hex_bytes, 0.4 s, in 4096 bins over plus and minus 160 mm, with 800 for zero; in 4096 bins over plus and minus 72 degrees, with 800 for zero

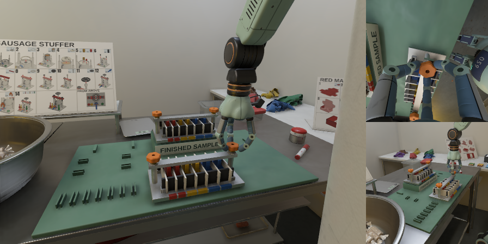R 149 248 485, 1 100 0, -3 0 -100, 33, tips 0 -24 147, 22 12 147, -21 12 147. Base. Camera 1225, 1 35 94, 100 -2 0

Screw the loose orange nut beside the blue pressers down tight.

8028017FC7FC7FF961E3F80085C7D37827BD7BD87D7B87BB800800800
